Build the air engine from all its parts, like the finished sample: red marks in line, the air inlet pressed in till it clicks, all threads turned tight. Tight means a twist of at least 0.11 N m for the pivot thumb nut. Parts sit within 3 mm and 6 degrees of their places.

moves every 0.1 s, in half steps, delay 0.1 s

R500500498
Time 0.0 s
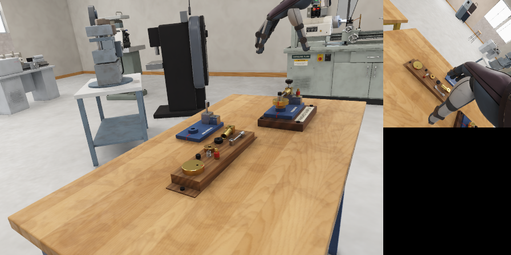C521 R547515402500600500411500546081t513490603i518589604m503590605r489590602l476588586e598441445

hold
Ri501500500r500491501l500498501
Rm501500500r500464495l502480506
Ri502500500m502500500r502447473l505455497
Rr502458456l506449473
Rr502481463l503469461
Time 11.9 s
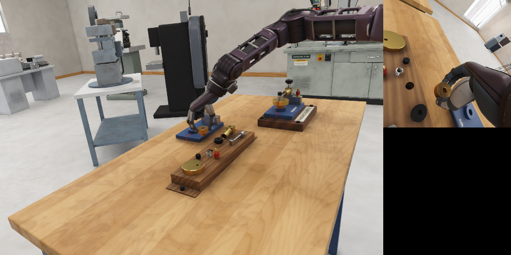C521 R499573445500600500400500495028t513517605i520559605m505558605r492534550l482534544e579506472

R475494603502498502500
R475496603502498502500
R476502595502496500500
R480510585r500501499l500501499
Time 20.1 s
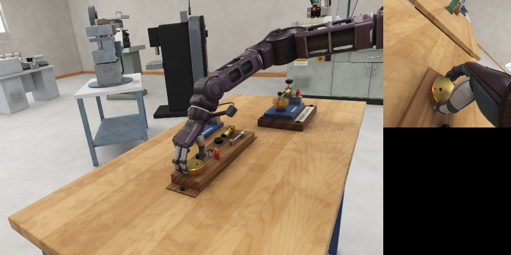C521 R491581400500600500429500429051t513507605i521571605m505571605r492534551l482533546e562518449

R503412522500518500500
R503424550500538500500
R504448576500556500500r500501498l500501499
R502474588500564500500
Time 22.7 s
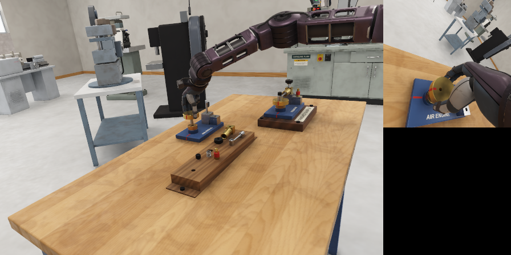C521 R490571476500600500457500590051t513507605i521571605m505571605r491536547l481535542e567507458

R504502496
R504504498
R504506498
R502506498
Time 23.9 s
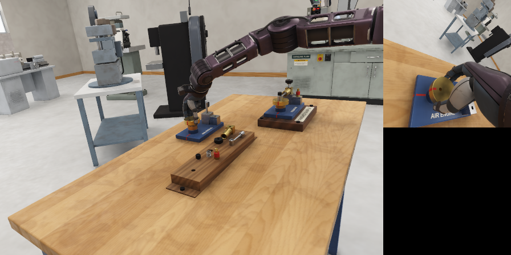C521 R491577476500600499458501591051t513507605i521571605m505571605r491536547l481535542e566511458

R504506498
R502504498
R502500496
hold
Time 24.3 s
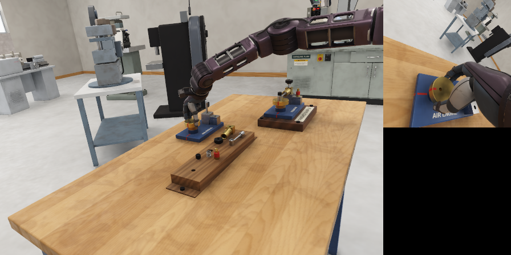C521 R491579476500600499458501591051t513507605i521571605m505571605r491536547l481535542e566512457

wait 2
Rt501514499i499493500m500493499
Rt500499500i500499500m500499500
Rt500498500i500502500m500502500
R502492498t500496500i500504500m500504500
R504480498t500490500i500510500m500509500r500500501l500500501e500482502
R508468496500498500500t500492500i499508500m500509500r500497503l501498504
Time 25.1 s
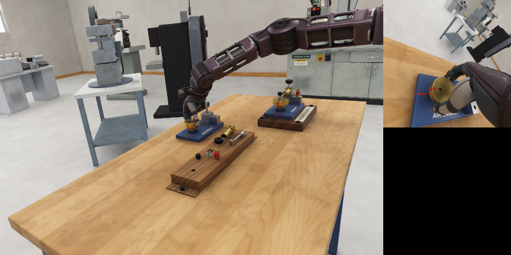C521 R491578476500600499458501591058t513504605i521575606m505575606r491536547l481535542e566512457

R526464483500486500500t500496500i499504500m500504500r500498505l500499503
R549468471500472500500i499500500r500499503l501499505
R571480460500460500500t499501500i500499500r500500502e568472574
R581494450500454500500r500500502l501499503e580486574
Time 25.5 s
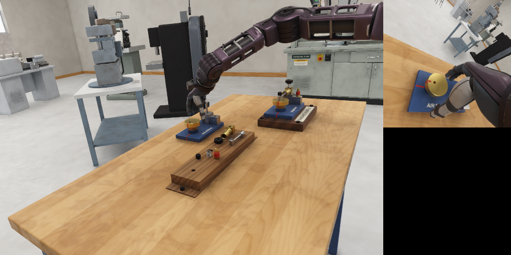C521 R497572472500600500446500584071t513497605i520581606m505581606r491534551l482533547e571504464

R585502446500452500500e578494564
R585504444500450500500r500500502l500500501e573496554
R579506450500454500500r500500502l500500501e569506546
R569510456500458500500e565518540
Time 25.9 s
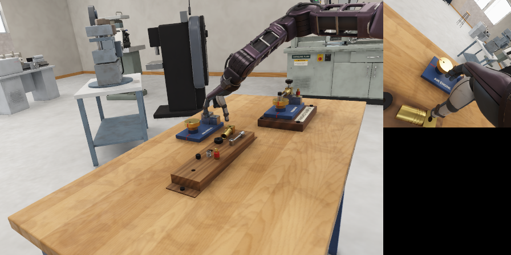C521 R514572462499600500421499562070t512498605i520580606m505581606r491534554l482533549e586502477

R547516471500472500500r500500502e543520525
R526524483500486498500r500500501
R508516492
R502508496498498500500
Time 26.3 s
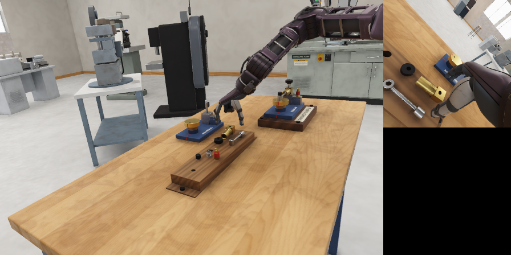C521 R522576458500600500412499548070t512498605i520580606m505581606r491534555l482533550e595505483

hold
R502498498500500500500
hold
hold
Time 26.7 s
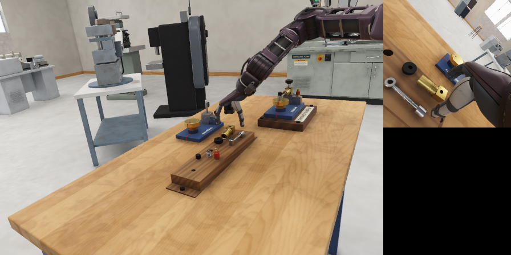C521 R523576458500600500412500547070t512498605i520580606m505581606r491534555l482533550e595506483

R500500498t500503500i500496500m500496500
R500502500
R500504500t500503500i500496500m500496500
R500506498t500503500i500496500m500496500
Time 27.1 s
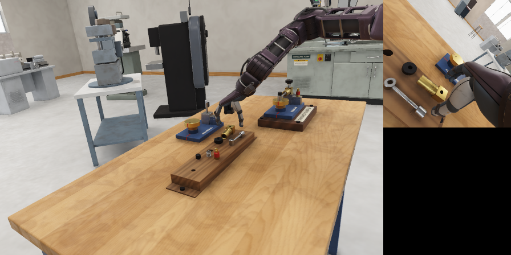C521 R522577458500600500412500547063t512501605i520577606m505577606r492534555l482533550e595506483

R500508498i500496500m500495500
R500508498t500503500i500496500m500495500
R502510500500500498500i500496500m500495500
R502510500t500502500i500496500m500495500
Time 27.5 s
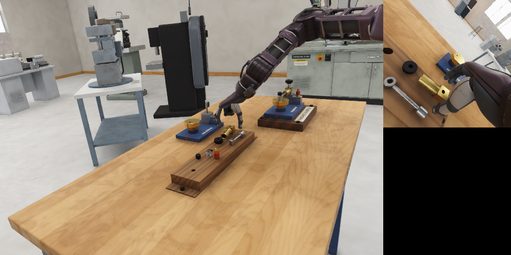C521 R522578458500600500412500547055t512504605i520572606m505572606r491534555l482533550e594507483

R502510498t500503500i500496500m500495500
R500508496i500495500m500494500
R500508496i500495500m500494500
R500506498t500503500i500495500m500494500
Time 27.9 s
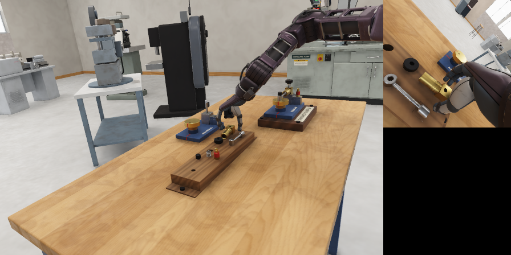C521 R522581458501600500412501547046t513507605i520566606m505565606r492534555l482533550e593508482

R502504498i500494500m500494500
R502502498t500503500i500494500m500494500
R502502498t500503500i500494500m500494500
Rt500504500i500494500m500494500
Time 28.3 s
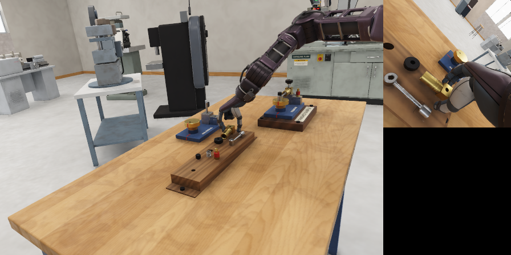C521 R522582458501600500412501547036t513509605i520559606m505557606r492534555l482533550e593508482

Rt500505500i500494500m500494500
Rt500506499i500494499m500499499
Rt500507499i500494499
Rt500506500i500496500
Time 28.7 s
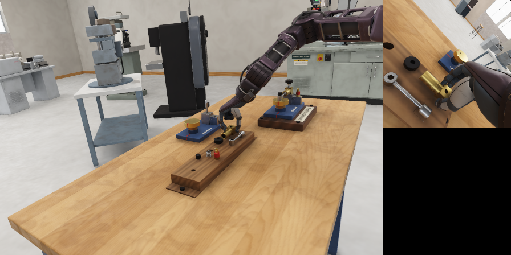C521 R522582458501600500412501547024t513516604i520552605m505553605r491534555l482533550e593508482

Rt500502500i499500500m500499500
Rt501511498i499495498m500494498r500500499l500500499
Rt502521494i498490496m499490496r500500497l501500498
Rt503526492i498487495m499488495
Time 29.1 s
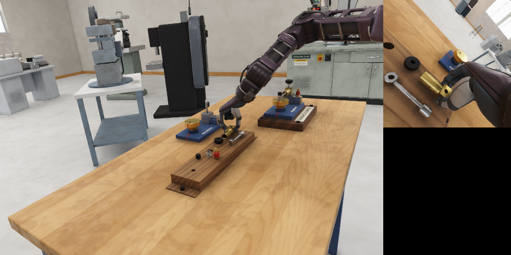C521 R522582458501600500412501547020t512518604i520551605m505551605r492534555l482533550e593508482

Rt503525492i498487495r500500498l501500498
R500494498t503526492i498485495m500488495r500500498l501500498
R500478502t503526491r500500498
R496460510r500500498l500500498
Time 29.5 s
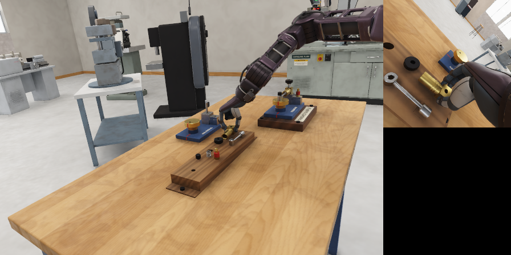C521 R522581458501600500412501547018t512519604i521550605m506550605r492534552l483533547e593508482

R485448536502502500500
R472446565502504500500r500500498l500500498
R464448585500506502500e510480504
R462450593500506502500e502478500
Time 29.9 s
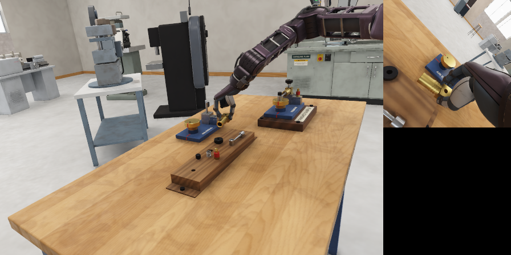C521 R518572467501600500413501549018t512519604i521550606m506550605r492533550l482533545e596505484

R462450593500506500500t504526491i496486494m498488494r500501499l500501499e494482496
R460448593500506500500
R460450589502506502500
R466458583502506502500
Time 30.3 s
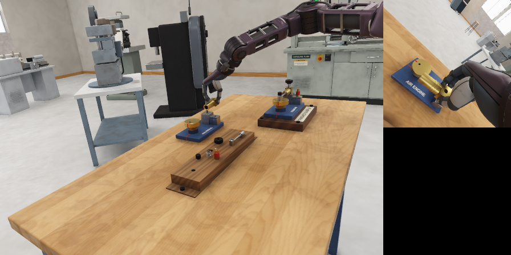C521 R510562487501600499415501553018t512519604i520550606m505550605r492534548l482534544e595501483

R476482559r500501499l500501499
R487504534502504500500
R494508514
R500502502
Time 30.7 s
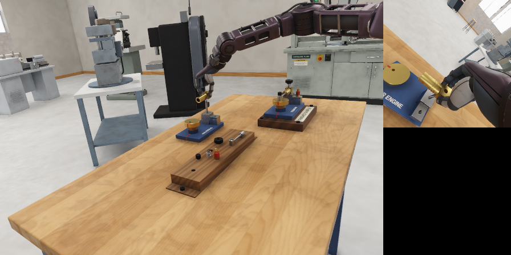C521 R505560498501600500417501555018t513519604i519550606m505550605r492535548l482535543e591502481

Rm500489495r499501499
hold
hold
R502498498498498502500
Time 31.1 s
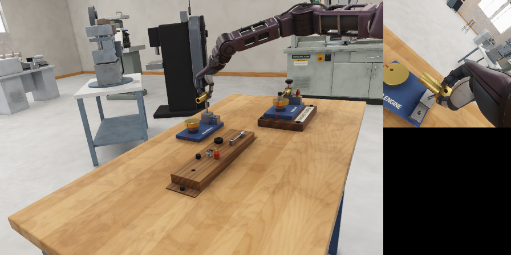C521 R505560498500600501417500555018t513519604i519550606m506550605r491536547l482535543e590502480

R502500500494496504500
R502502502490494506500
R500502502490492506500
R500502500492494506500
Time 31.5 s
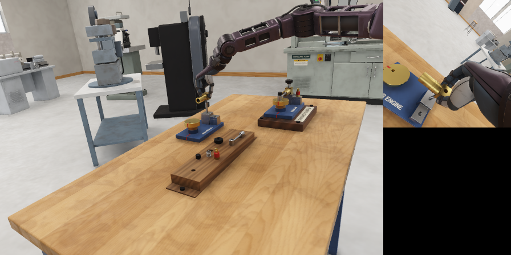C521 R504561498498600496415500553018t513519604i519550606m506550605r491536547l482535543e591504481

R502504498
R502508498
R502508498
R502508498
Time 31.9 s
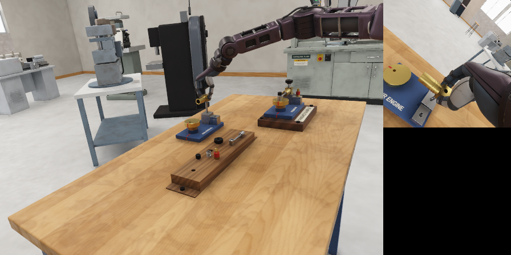C521 R504563499496600493414500551018t513519604i519550606m506550605r491536547l482535543e592505482

R502510496
R502510496
R502508498
R502508498
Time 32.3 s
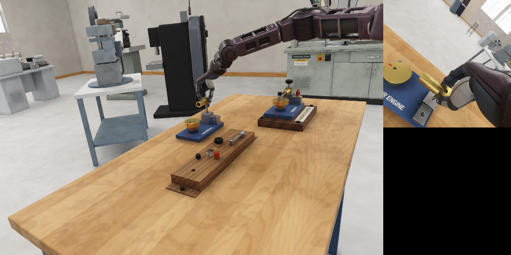C521 R504565499496600493414500551018t513519604i519550606m506550605r491536547l482535543e592506481

R502508498
R502508496
R502508496
R502508496
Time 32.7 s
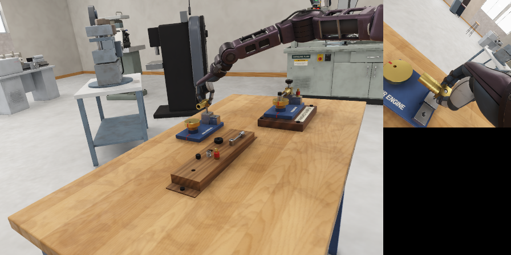C521 R504568499496600493414500551018t513519604i519550606m506550605r491536547l482535543e591507481

R502508498
R502508498
R502510498
R504510496
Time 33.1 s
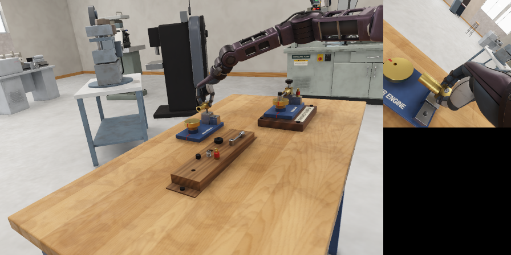C521 R504570499496600493414500551018t513519604i519550606m506550605r491536547l482535543e591508481

R502508496
R502508498
R502508498
R502508498
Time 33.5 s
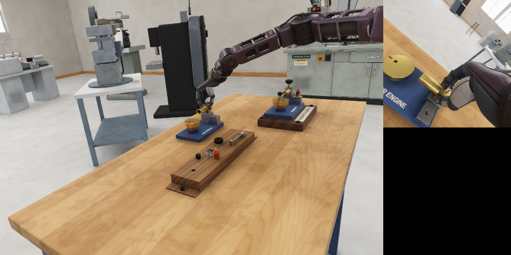C521 R504573499496600493414500551018t513519604i519550606m506550605r491536547l482535543e590509481

R502508498
R502506496
hold
hold
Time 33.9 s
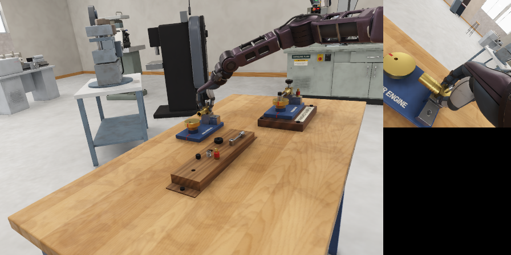C521 R504575499496600493414500551018t513519604i519550606m506550605r491536547l482535543e590511480

Rt502520494i499489496m499492497
R502496498t500507499i500496499m500497499
Rt500499500i500501500m500501500
R502494498t500497500i499503500m500503500
R504478496500498500500t501496500i500505500m500505500
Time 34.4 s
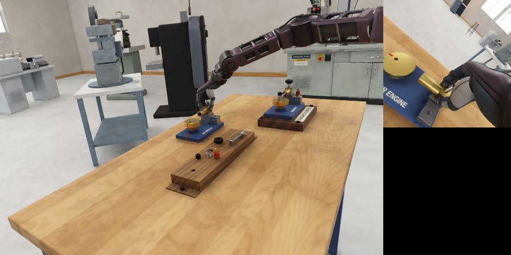C521 R504575499496600493414500551021t512518605i520551606m506551605r491536547l482535543e590511480

R504464490500496500500t501491500i499515500m500514500r500500503l500500502e508478502
R503462462502488500500t500495500i500512500m500512500r500499503l500499503
R502470430504478500500t500499500r500498506l501498505
R504486408504470500500t500503500r500499503l500499503
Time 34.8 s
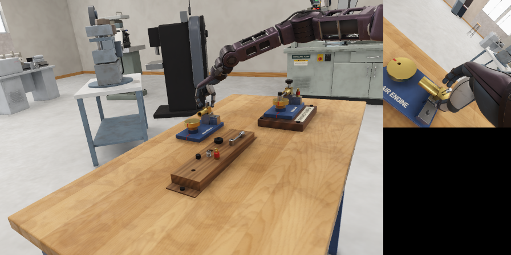C521 R504569496496600493412500548040t513511605i519564606m506563605r491535549l481534544e591507481

R505498398502466500500r500500503l500500503
R505506392502464500500r500500502e502496500
R503506390502462500500l501500502e490494494
R503506390502462500500r500500502e488492492
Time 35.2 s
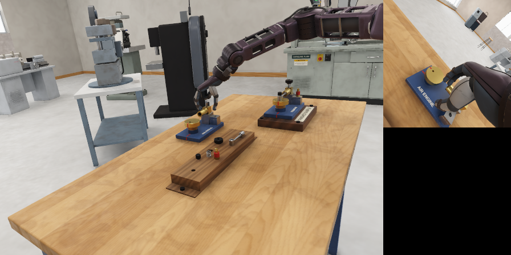C521 R505568476497600495404499527039t513513605i520565606m506565605r491534553l481533549e593505482

R505506392502464500500
R505508390502464500500r500500501
R505508392502464500500
R503506392502462500500
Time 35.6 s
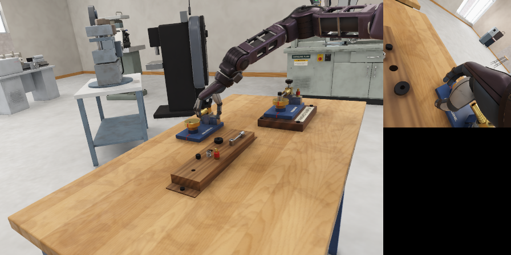C521 R506570454498600497400498501039t513513605i520565606m506565605r491534555l482533550e589505480

R503506394504464500500e463498475
R503506392502464500500e461494471
R505506394502464500500e461494469
R505508398502466498500e459496465
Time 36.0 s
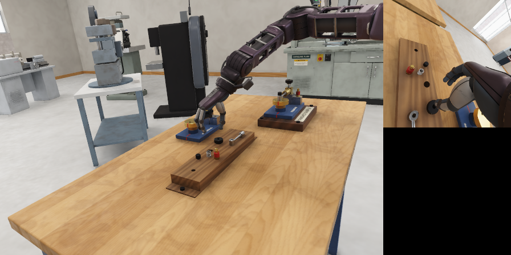C521 R507571433499600499403499475039t513513605i520565606m506565605r491534555l482533550e582504475

R504508410502470498500
R502518438500480500500
R503524466500488500500
R502518486
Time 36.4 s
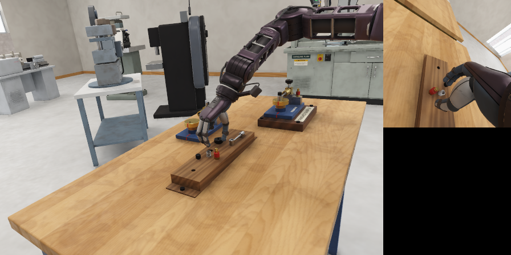C521 R508574415500600500410500455039t513513605i520566606m506565605r491534555l482533550e574505468

R502506494
hold
hold
hold
R502508500t500505500i500494500m500495500
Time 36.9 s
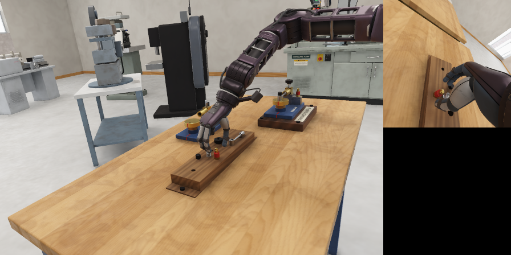C521 R508576414500600500411500454039t513513605i520566606m506565605r491534555l482533550e573506467

R502518500
R500522500t500505500i500494500m500495500
R500520498t500505500i500493500m500495500
R500514498t500504500i500493500m500495501
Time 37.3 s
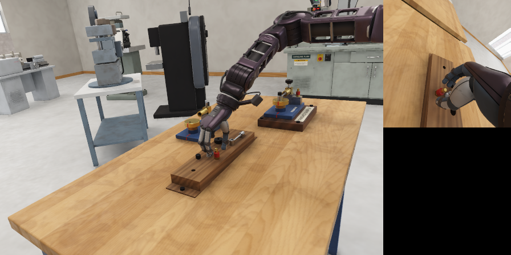C521 R508579414500600500411500454030t513518605i520560606m506561605r491534555l482533550e573508467

R502510498500500502500t500505499i500493499m500495500
Rt500505500i500493500m500495500
R502502498i500494500m500494500
Rt500503500i500494500m500495500
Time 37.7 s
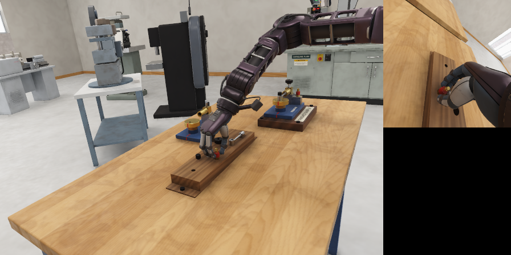C521 R508582414499600500411499454017t513523604i520551606m506554605r491534555l482533550e573510466

Rt499505500m500494500
Rt499501500i500499499m500494500
Rm500494500
Rt501506498i499495498m499498498
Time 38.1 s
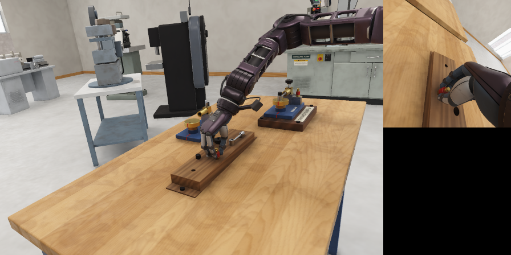C521 R508582414499600500411499454010t513525605i520548606m506548606r491534555l482533550e573510466

Rt501514496i499492498m499496497r500500498l500500499
Rt501516495i498491498m499495497l500500498
R502496498r500500498l501500498
R502480498m500494497r500500498l501500498
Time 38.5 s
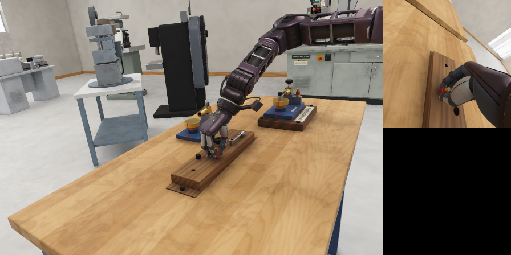C521 R508582414499600500411499454007t512527604i521547606m505547605r491534554l482533549e573510466

R502464504502504500500t502513496r500500498l501500498
R505464532502524500500t502514496r500500498l500500498
R508474564500546500500
R508484584498562500500i498491496r500500498l500500498e539496535
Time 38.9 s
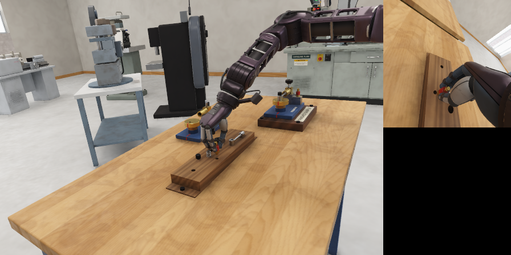C521 R508577416500600500409500460007t512527604i520547606m505547605r492534551l482533546e575507468

R508488594500568500500e537496531
R508490594500570500500t503515495r500501498l500501498e529500523
R508490594500570500500t503517494i498490496m499493496r500501498
R508492596500572500500t503519493m499492496
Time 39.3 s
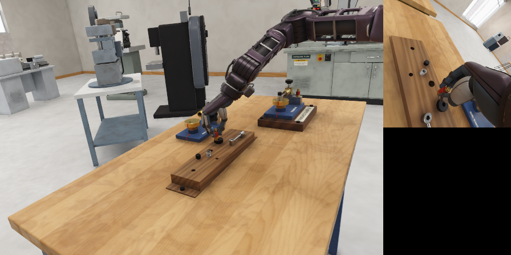C521 R509574435500600500400500504007t512527605i520546606m505547605r492534549l482534544e582507475

R509492598502572500500r500501498l500501499
R508492596502570500500i497489496
R508492594500570500500e506496504
R510492594500572500500
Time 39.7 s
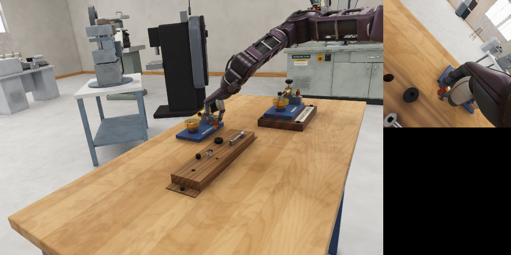C521 R510572455499600500414499552006t512528604i521546606m505547605r492535547l482535543e586508478

R508492594502570500500
R508492596500570498500e486494490
R508492594500568498500e482476484
R508490590502568500500e471480479
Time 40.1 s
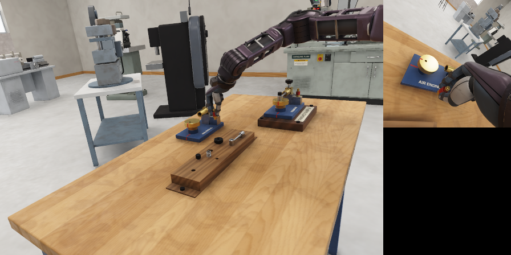C521 R512571475500600499450500587006t512528604i522546606m505547605r492536547l482535543e585507477

R508494580502562500500e471496479
R505506556502542500500t504517494i496488495r500501500
R503518530500522500500
R502516512
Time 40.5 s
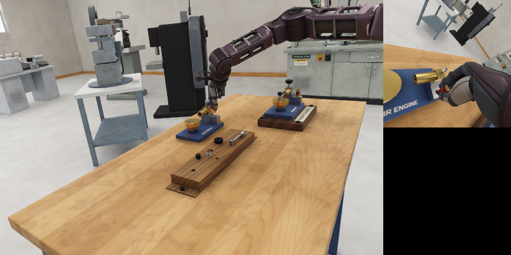C521 R512571492500600500489500599006t512528604i522546606m505547605r492536547l482535543e580505473

R502506500502502500500
hold
hold
hold
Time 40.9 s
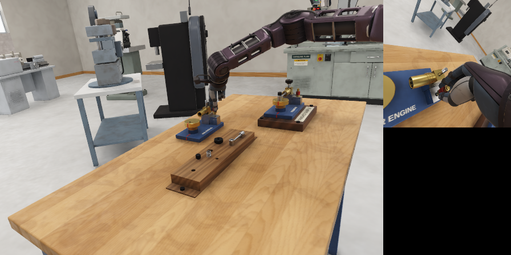C521 R513573493500600500493500600005t512528604i522546606m505546605r492536547l482535543e579507473

R502500498502500502500
R504502496504500502500
R504504496506500502500i495487494
R504506496
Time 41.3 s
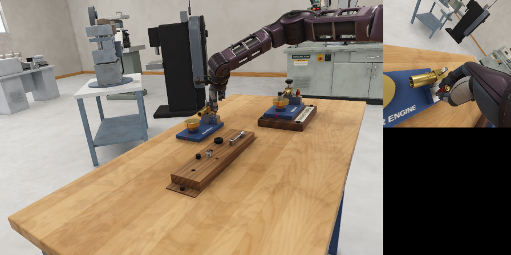C521 R513574493499600502493498600005t512528604i522546606m505546605r492536547l482535543e580507473

R502508496
R502508498
R502508498
R502510498
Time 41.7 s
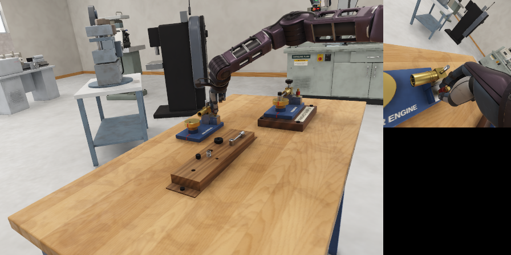C521 R513576493499600503493497600006t512528604i521546606m505546605r492536547l482535543e579508473

R502508498
hold
R502498498
hold
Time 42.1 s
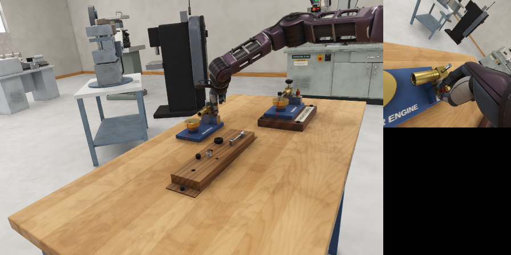C521 R513577493498600503493497600006t513528604i521546606m505546605r492536547l482535543e579509472

hold
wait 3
R502500498t504522491i496484493m500492496
R502504498t506534481i494478488m499486491
R502506496t507540475i496474486m499482489
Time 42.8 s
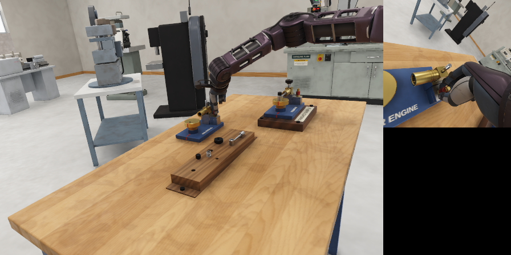C521 R513577493498600503493497600006t513528604i518547606m504546605r492536547l482535543e579509472

R502510496t505540474m499484490
R500514496i495473484
R500516498t503538476i494472484m498483490
hold
